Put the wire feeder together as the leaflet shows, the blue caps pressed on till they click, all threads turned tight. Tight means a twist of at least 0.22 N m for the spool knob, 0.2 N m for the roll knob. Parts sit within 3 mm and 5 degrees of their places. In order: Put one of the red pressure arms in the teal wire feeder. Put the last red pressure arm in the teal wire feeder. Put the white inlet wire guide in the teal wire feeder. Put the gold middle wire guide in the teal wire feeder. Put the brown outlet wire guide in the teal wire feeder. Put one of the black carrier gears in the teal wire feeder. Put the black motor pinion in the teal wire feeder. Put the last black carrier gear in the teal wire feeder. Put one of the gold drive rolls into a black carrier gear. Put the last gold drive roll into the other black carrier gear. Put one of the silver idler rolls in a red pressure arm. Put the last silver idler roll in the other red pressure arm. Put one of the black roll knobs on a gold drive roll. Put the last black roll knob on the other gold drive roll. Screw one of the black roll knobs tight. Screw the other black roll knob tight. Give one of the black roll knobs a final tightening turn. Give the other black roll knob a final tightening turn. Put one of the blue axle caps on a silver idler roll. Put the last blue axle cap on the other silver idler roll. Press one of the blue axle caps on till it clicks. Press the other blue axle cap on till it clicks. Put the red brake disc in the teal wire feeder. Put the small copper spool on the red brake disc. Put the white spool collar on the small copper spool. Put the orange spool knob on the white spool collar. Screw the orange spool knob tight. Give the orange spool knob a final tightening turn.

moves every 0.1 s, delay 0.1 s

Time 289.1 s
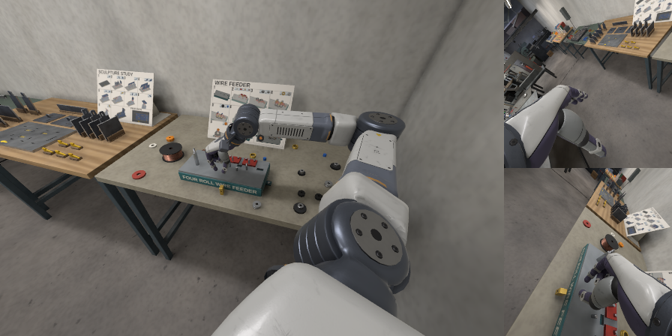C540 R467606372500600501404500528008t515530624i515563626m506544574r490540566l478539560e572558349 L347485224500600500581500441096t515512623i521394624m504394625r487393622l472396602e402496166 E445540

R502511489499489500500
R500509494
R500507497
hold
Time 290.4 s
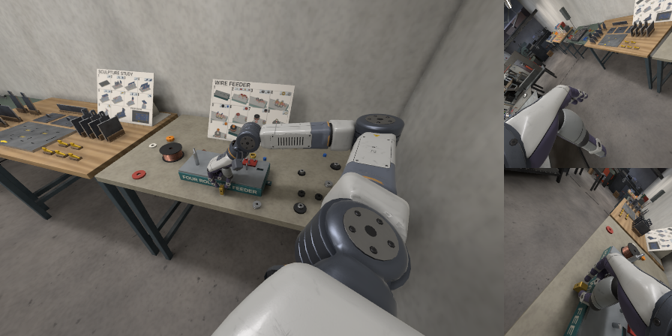C540 R468619368501600500401501515011t515528624i515564626m506544575r490540566l478539560e571558349 L347485224500600500581500441096t515512623i521394624m504394625r487393622l472396602e402496166 E445540

R500505500
hold
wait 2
Rt500505500i500494500
hold
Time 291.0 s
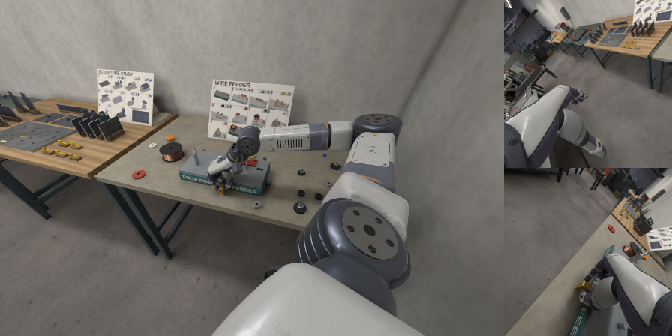C540 R468621368501600500401501515011t515529624i515564626m506544575r490540566l478539560e571558349 L347485224500600500581500441096t515512623i521394624m504394625r487393622l472396602e402496166 E445540

Ri501494500
Rt500504500i501494500
Rt500504500i501494500
Rt500502500i500496499
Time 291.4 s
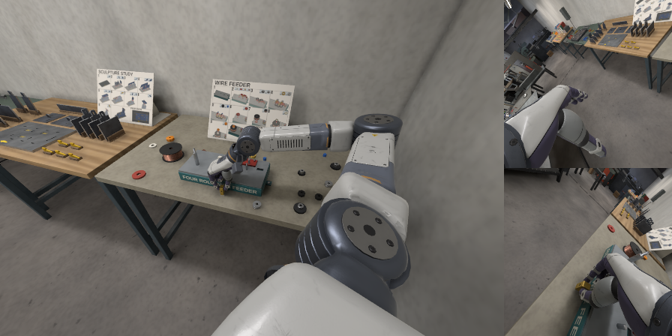C540 R468620368500600500401500515003t515533625i516558626m506544575r490540566l478539560e571558349 L347485224500600500581500441096t515512623i521394624m504394625r487393622l472396602e402496166 E445540

Rt501507497i501492496m500500498r500500499l501500498
Rt501513495i502487494m501500497r500500497
R500493500500503500500t501515495i502486495l501500497
R500479501499509499500m500500497r500500497
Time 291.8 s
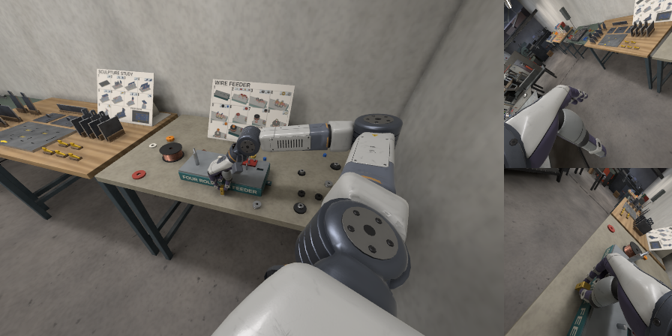C540 R468621368501600500401501515001t515534624i516556625m506544573r490540565l479539558e571558349 L347485224500600500581500441096t515512623i521394624m504394625r487393622l472396602e402496166 E445540

R501463502498519498500m500500497r500500497l501500497
R502452503496532496500t502513496i503486494m500500497r500500497
R503448507494542496500m500500497r500500497l500500498
R505450512493546496500m500500497r500501497l500500498
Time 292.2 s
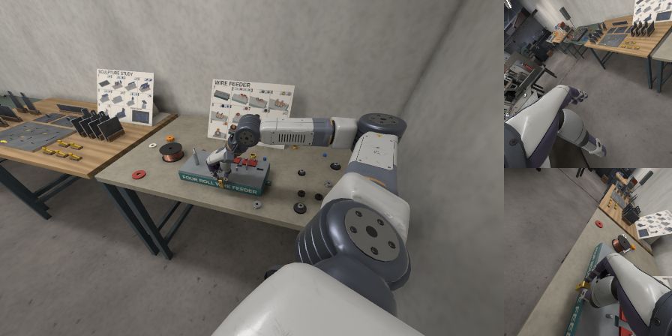C540 R469609369503600497407504538001t515534624i516556626m506544569r490540561l479539555e572558349 L347485224500600500581500441096t515512623i521394624m504394625r487393622l472396602e402496166 E446540

R510457519493547497500
R516466526493548498500m500500497r500501498l500501498
R521481533492548500500
R524498538492548501500
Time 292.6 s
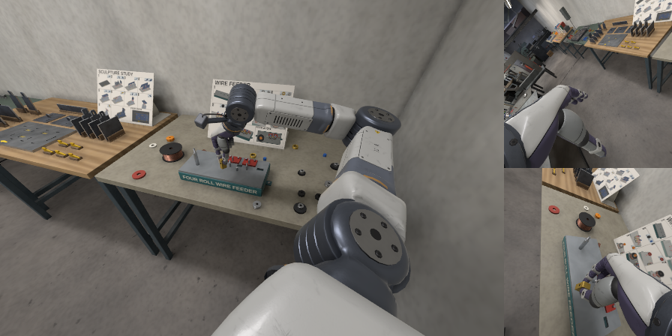C540 R473590376499599484454513588001t515534624i517556625m506544565r490541558l479540552e567555352 L347485224500600500581500441096t515512623i521394624m504394625r487393622l472396602e402496166 E446540

R525515538492546502500i501487495m500501498r500501499l500501499
R523527536494543502500
R520531529495535502500
R513527520498523502500t503513496r499501499l500501499
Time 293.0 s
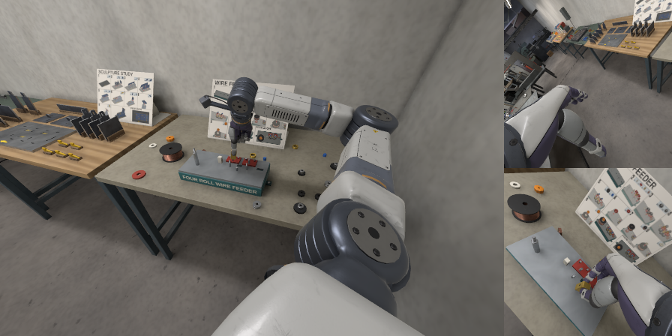C540 R482596390485597479511522597001t515534624i516556625m506545563r490542557l478541551e567555352 L347485224500600500581500441096t515512623i521394624m504394625r487393622l472396602e402496166 E445540

R508521512499512501500
R504514506500505500500
R502508502
hold
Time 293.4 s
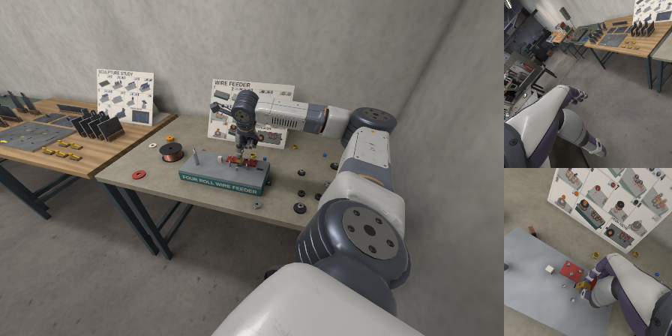C540 R485604395480596481526524594001t516534624i516556625m506545563r490542556l478542551e567556352 L347485224500600500581500441096t515512623i521394624m504394625r487393622l472396602e402496166 E445540

R500501500
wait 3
R500501500500501500500
R499503500499502499500
R499505500499503499500
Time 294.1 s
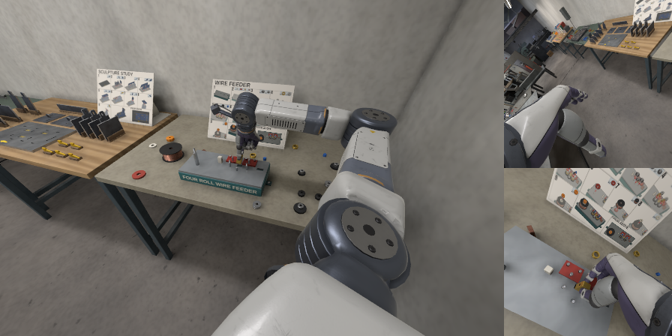C540 R485605395480596481526524593001t516534624i516556625m506545563r490542556l478542551e567556352 L347485224500600500581500441096t515512623i521394624m504394625r487393622l472396602e402496166 E445540

R499506501499502499500
R500506501
R500505500
R500505500
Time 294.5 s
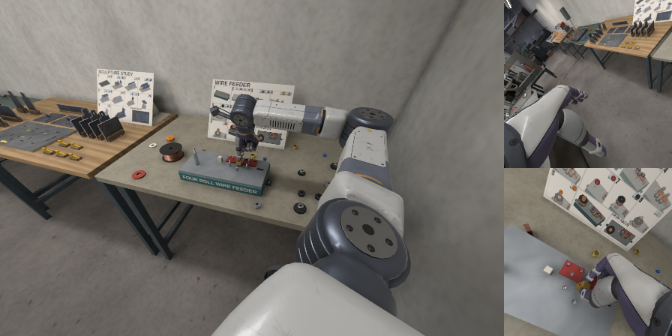C540 R485607395481596480529525592001t516534624i516556625m506545563r490542556l478542551e566556353 L347485224500600500581500441096t515512623i521394624m504394625r487393622l472396602e402496166 E446540

R501504500
R503502502
R505500503
R503499501502501497500
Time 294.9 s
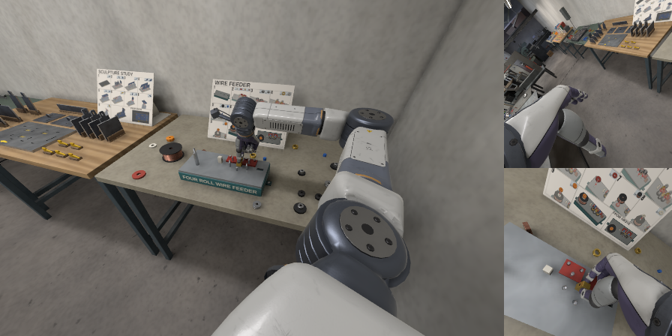C540 R485608395481596480529525592001t516534624i516556625m506545563r490542556l478542551e566556352 L347485224500600500581500441096t515512623i521394624m504394625r487393622l472396602e402496166 E445540

R499499498507501492500
R495500496511500488500
R494501495513500487500
R495501495511500489500t501514495r500501500
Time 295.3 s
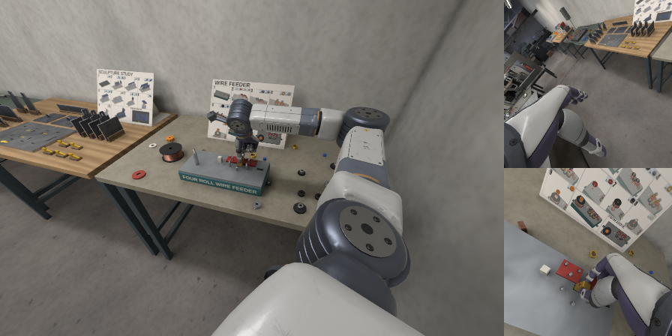C540 R485608395491599490531512594001t516534624i516556625m506545563r490542556l478542551e562556355 L347485224500600500581500441096t515512623i521394624m504394625r487393622l472396602e402496166 E445540

R496501496508500493500
R497503498504500496500
R498505499
R499504499
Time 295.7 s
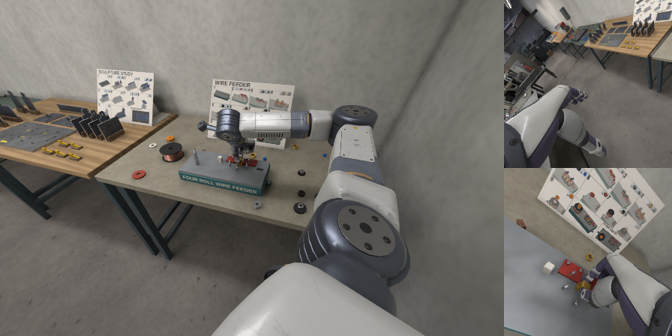C540 R484609394501600499532500595001t516535624i516556625m506545563r490543556l478542551e558556357 L347485224500600500581500441096t515512623i521394624m504394625r487393622l472396602e402496166 E445540

hold
hold
R500500500
hold
